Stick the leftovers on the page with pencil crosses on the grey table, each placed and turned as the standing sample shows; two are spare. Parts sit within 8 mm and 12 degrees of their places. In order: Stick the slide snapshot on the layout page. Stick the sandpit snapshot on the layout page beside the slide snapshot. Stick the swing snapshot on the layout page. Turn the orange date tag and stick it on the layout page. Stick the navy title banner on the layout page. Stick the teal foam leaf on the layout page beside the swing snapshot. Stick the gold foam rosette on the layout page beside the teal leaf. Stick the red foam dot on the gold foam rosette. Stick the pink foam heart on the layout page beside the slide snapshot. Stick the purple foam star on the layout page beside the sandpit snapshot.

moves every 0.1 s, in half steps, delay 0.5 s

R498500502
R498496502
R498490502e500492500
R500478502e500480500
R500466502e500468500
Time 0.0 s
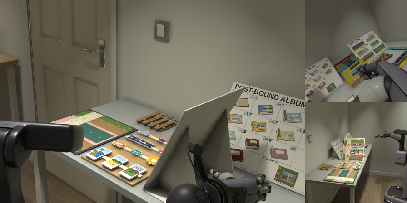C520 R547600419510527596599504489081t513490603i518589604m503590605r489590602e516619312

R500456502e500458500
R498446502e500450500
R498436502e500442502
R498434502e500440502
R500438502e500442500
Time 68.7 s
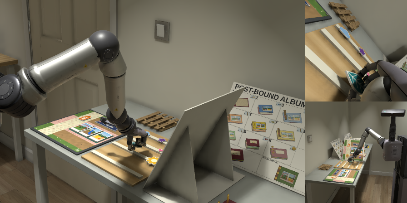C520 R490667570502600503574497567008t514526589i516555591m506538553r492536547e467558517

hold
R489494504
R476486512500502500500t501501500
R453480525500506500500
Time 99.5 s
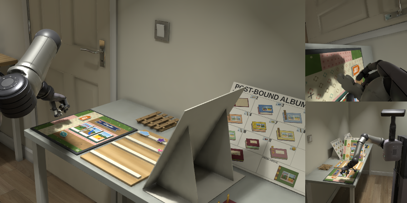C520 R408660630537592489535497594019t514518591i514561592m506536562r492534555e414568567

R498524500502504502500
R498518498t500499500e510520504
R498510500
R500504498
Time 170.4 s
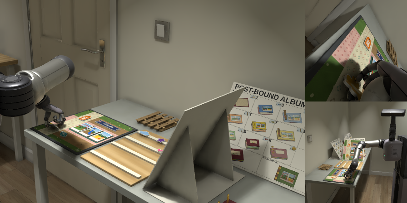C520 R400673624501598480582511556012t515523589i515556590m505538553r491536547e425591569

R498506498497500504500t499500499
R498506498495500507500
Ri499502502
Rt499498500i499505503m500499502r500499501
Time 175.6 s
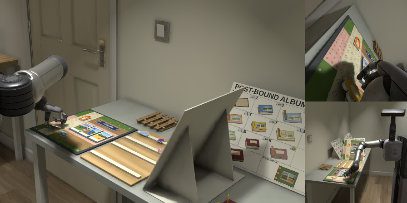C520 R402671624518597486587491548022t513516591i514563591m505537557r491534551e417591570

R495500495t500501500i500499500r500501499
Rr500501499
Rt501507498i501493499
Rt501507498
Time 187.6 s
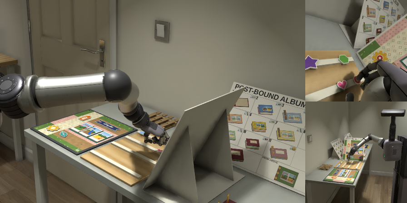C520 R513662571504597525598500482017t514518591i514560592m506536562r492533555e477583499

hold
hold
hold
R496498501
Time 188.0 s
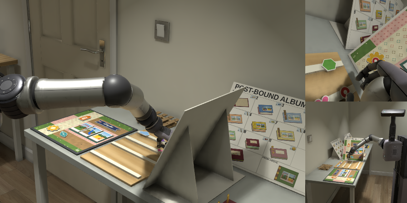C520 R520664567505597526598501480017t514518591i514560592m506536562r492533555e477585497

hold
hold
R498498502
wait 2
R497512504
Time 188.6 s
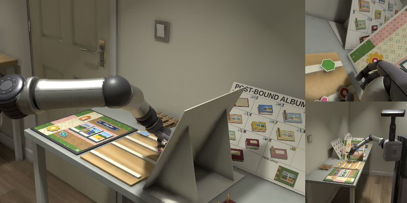C520 R520664567505597526598500479017t514518591i514560592m506536562r492533555e477585497

R495526507
R495534507
R495534507
R497524504
R498516502
hold
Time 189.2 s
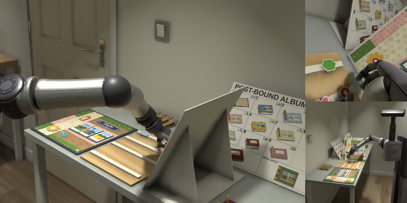C520 R520665568505596526598500479017t514518591i514560592m506536562r492533555e477585499

hold
hold
Rt500504500i500496500
Rt500512500i501488500
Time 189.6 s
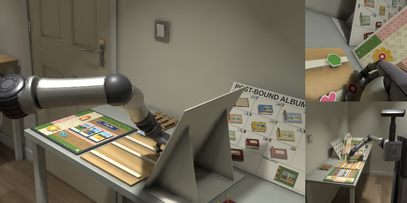C520 R520671569505597526598500479017t514518591i514560592m506536562r492533555e477585503

Rt500503499i501498499m500500499
Rt500503498i500497498m500500497r500500498
Rt500501498i500499498
R498496500t500503499m500500497r500500497
R498494500i500498500m500500497
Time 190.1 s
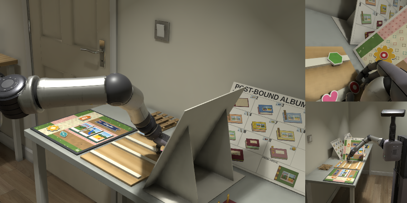C520 R520671569505596526598500479015t514520591i514559592m506536562r492533555e477585503

R498492500i501497500r500500498
R498488500t501503499m500500497r500500498
R498482500r500500498
R498478500i500496499m500500498r500501498
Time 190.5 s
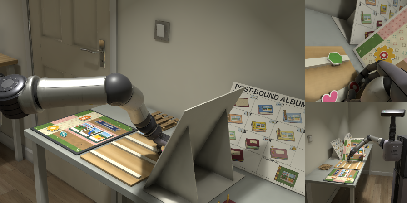C520 R520671569505597526598500479008t514524589i515554590m506536560r492533553e477585503

R498482500m500501498
Rt500504499r500501499
Rr500501499
hold
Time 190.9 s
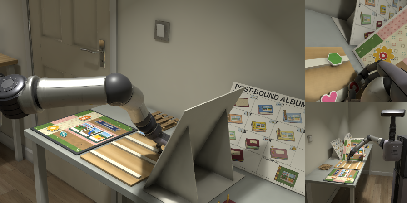C520 R520670569505597526598500479008t514525590i515554591m506536557r492533551e477585502

hold
R476490510
R450482522
R417476537
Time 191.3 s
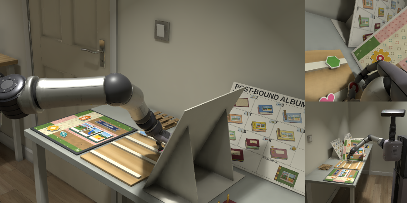C520 R520668569505596526598500479008t515525590i515554592m506537554r492534549e477584501

R393478547
R380484553
R373488556e489478569
R371492556e486482575
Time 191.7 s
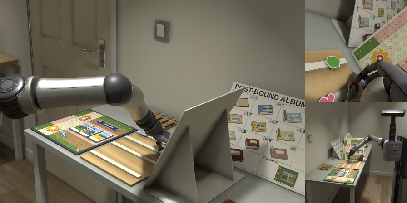C520 R518667569505597526598500479008t515525590i515554592m506537554r492535549e477584501

R369492556e480486582
R369494556t500503499i501497498
R369496558t500502499m500500501r500500501
R371498558m500500502
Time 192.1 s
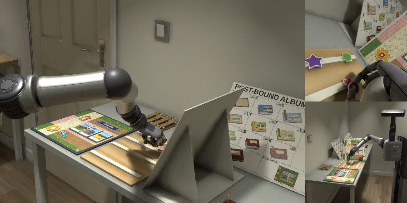C520 R501664577506596526598500479008t515525590i515554592m506537554r492535549e476580509

R369498556i500498499r500500502
R371498556
R369500556
R369502556e434516591
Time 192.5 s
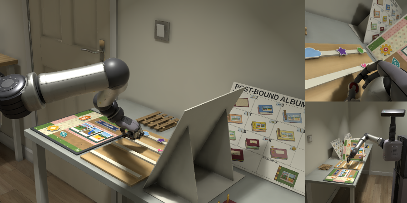C520 R482663585506596526598500479008t515525590i515554592m506537554r492535549e473578520

R369504556
R371504556
R371506556500498500500
R369508556
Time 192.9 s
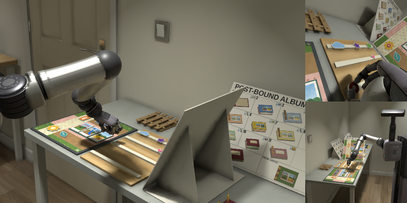C520 R458663596506596526598500479008t515525590i515553591m506537556r491535550e463577541

R369510556
R372514554t500503499m500499501
R376516555t500504499i501497499
R387522548m500500499r500500499
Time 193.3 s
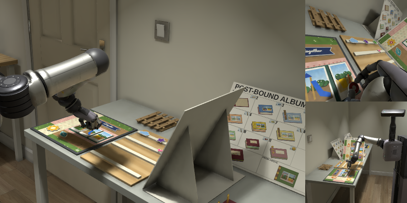C520 R437664606506597525598500479008t515525590i515553591m506537556r491535551e450580555

R402524541i501496499
R428528529r500500498
R452528519t500504498m500500499
R476524508i500496498m500500499
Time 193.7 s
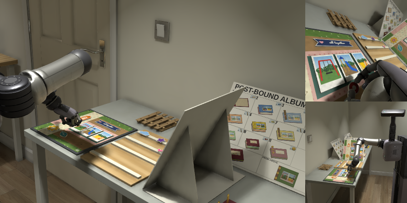C520 R416666615506597525598499480008t514525590i515553591m506537557r491535551e433586566

R489516502t500503499i500497499
Rt500501500i500499500
Rt500499500i500501500m500500501r500500501
R500502500t500498500i500502500
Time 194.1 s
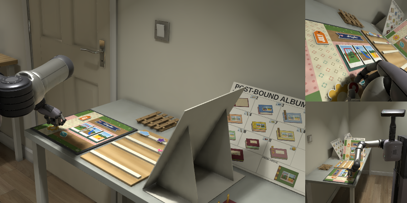C520 R400670622506597525598500480008t514525591i515553592m506537555r491535549e420593570

Rt500496500i500504500
R500500500t500495500i500505500
Rt500495501
Rt499496501
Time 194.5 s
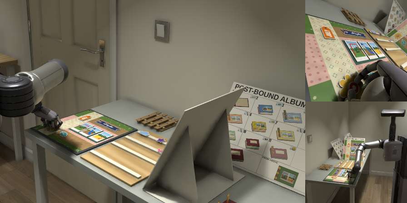C520 R398673623505597526598500480008t514525591i515553592m506537555r491535549e418594570

hold
R498496500t499498500
R498492500
R498486500
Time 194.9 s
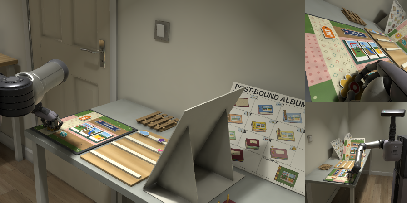C520 R399673623505597525598500480014t514521590i515558592m506537556r491535549e418595570

R500480498t500501500m500500503r500499502
R500484498i499501500m500499504r500499504
Rm500500505r500499504
Rm500500504r500500504
hold
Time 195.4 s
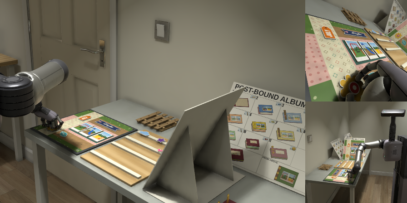C520 R398672623505597526598500480018t513518591i515559591m506537556r491535549e418594570

hold
Rr500500501
hold
R500498498
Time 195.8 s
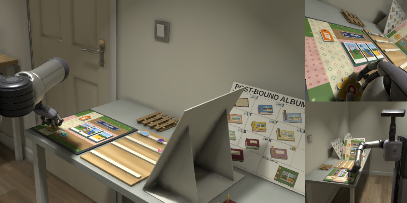C520 R399670623505597526598500480017t513519591i514560591m506537560r492534553e419593570

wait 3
Rt501504500i500496500
Rt501511499i501489500
Rt500503499i500498499
Rt501500500i500498500
Rt500504500i500496500
Rt500498500i500496500
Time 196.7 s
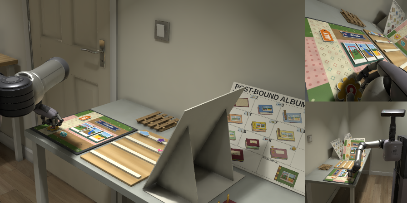C520 R399670623505597526598500480016t513519591i514559591m506537562r492534555e419593570

Rt500501500i500498500
Rt500502500i500498500
Ri500498500
Rt500504500
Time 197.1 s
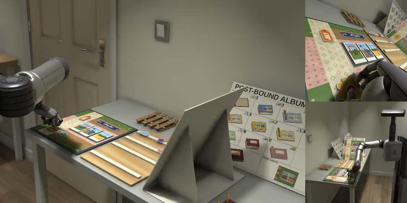C520 R399670623505597526598500480009t514524591i515554592m506537562r492534555e419593570

Rt500503500
Rt500501499i500498499
Rt500501500i500499500
Rt500501499i500498499
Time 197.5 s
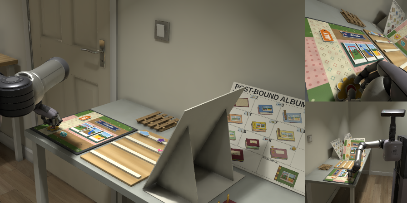C520 R399670623505597526598500480004t514527591i515550592m506537562r492534555e419593570

R498500498t500501500i500500501
R499504496
R499510494
R499514494
R499516496
R498514498
R498512500
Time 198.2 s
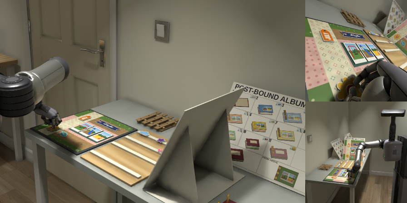C520 R399670623505597526598500480000t514530590i515548591m506537562r492534555e419593570

R498512500
Rt500500501
hold
Ri499501501
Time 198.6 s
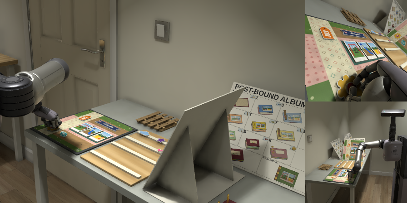C520 R399672622506596526598500480000t514530590i515549592m506537562r492534555e419594570

Rt500499502
hold
R498504498
R498492498t500500501i500499500
R507478495t500503499i500497499m500500499r500500498
R522462489t500504498i501495498m500500497
R548452480500498500500t500503498i500497498m500500498
R580454467500496500500t500495501i500505500m499500500
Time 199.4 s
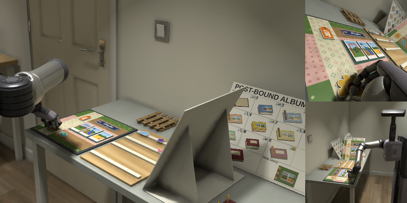C520 R399672622506596526598500480000t515531589i515549591m506537562r492534555e419594570

R604462456500494500500t499488502i498513502m500500502r500500501e606452461
R620470449500492500500t499486502i498515502m500500502r500500502
R624478445500492500500t499489501m500500502
R624484445500492500500
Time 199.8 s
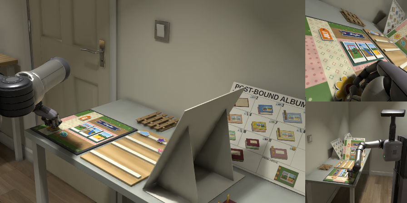C520 R400669621505597526598500480000t515533589i516546590m506537560r492534554e423590569

R625488443498494500500
R625490443498494500500
R625492443498492500500
R624494445500492500500e580486406
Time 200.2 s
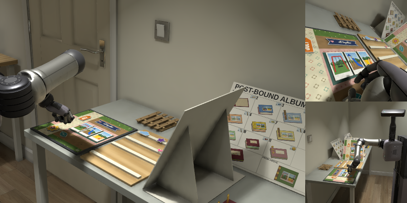C520 R418663615504596526599500484012t514522590i514558592m505537561r492534555e441582561

R624496445500492500500e575494401
R624498445500492500500e568498396
R624498445e560502394
R624500445500492498500
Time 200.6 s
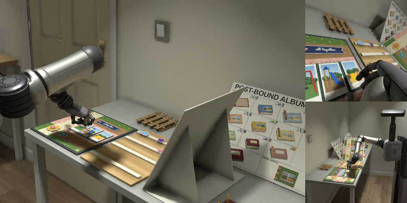C520 R439661605503597526599500488018t514519591i514561592m505537562r492534556e456576548

R624502445500492498500
R624502445500492498500
R624504445500492500500
R626504446500492500500
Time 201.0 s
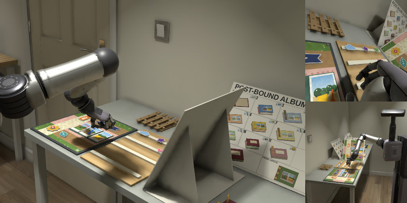C520 R460660596501597526600500493018t514518591i514561592m505537562r492534556e468576531

R622508447
R618508448500494498500e510534427
R605510454500494498500
R587512462
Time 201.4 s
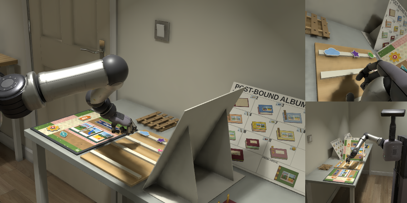C520 R481661587501597526600500498018t514518591i514561592m505537562r492534556e475577514

R561510474
R533508485
hold
hold
